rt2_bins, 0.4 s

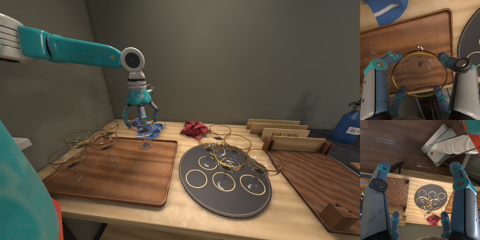R 318 -161 439, 0 0 -100, 0 100 0, 126, tips 0 -73 123, 72 0 123, 0 72 123, -72 0 123. L 360 452 176, 0 0 -100, 92 -38 0, 84, tips 0 49 123, 49 0 123, 0 -49 124, -49 0 124. Head 42 25. Camera 145 62 380, 67 61 -42, 67 -74 0

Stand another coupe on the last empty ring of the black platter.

0 128 128 128 128 128 128 0 128 128 128 128 128 128 128 128 128 128 128 128 139 57 121 129 128 127 115 128 128 128 128 128 128 128 128 128 128 128 128 128 128
